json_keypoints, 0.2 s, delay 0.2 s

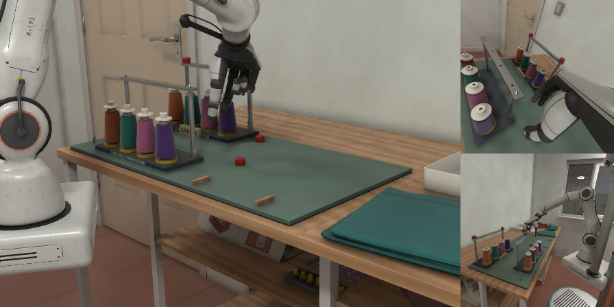R 487 312 152, -23 10 -97, 36 93 1, 63, tips 21 13 177, 34 97 178, 9 98 178, -14 57 93, -30 56 85. Base. Camera 281 -1173 466, 15 95 -28, 99 -17 -3
{"arm": {"points": [514.4, 299.4, 267.9, 472.5, 272.8, 151.0, 502.1, 350.3, 152.2], "thumb": [21.0, 13.1, 176.7], "index": [33.6, 96.6, 178.2], "middle": [8.7, 98.2, 177.8], "ring": [-14.2, 57.3, 93.4], "little": [-30.5, 55.6, 84.6]}, "base": [0.0, 0.0, 0.000]}

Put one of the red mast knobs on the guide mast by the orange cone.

{"arm": {"points": [535.8, 277.4, 245.9, 513.5, 248.5, 126.8, 527.4, 314.5, 127.2], "thumb": [21.6, 28.9, 176.2], "index": [33.6, 95.7, 178.2], "middle": [8.7, 96.2, 177.8], "ring": [-14.3, 57.5, 92.7], "little": [-29.5, 55.6, 84.6]}}
